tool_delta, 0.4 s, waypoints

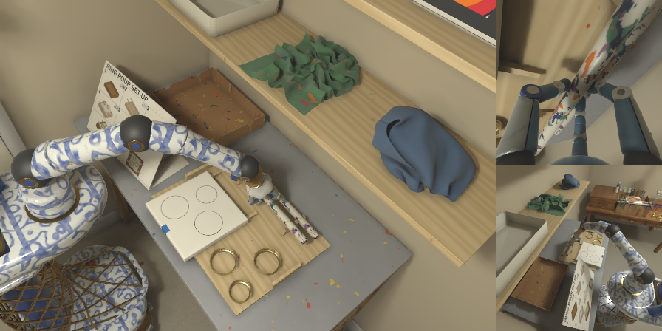R 149 1118 771, 34 91 25, 73 -42 55, 23, tips 0 -23 146, 14 10 145, -14 10 145. Base. Camera 1185, 6 78 63, 100 -8 0

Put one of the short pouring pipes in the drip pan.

R532512473500500500485t500509497i496495498m504495498 B500500500
